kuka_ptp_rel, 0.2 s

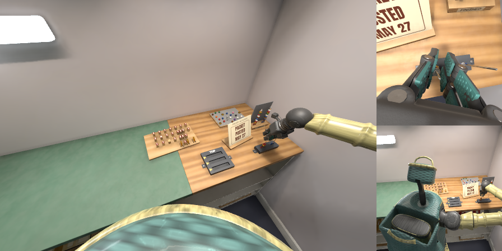R joints 117 72 55 121 74 61 -131, 693 -385 121, 40 3 -92, 7 -100 0, 15. Torso joints 665. Base. Camera 133 10 668, 72 10 -68, 14 -99 0

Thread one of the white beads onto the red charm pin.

PTP_REL {A1 -2.41, A2 -0.10, A3 0.29, A4 -0.22, A5 -1.90, A6 -1.26, A7 0.80}
GRIP(12.4)
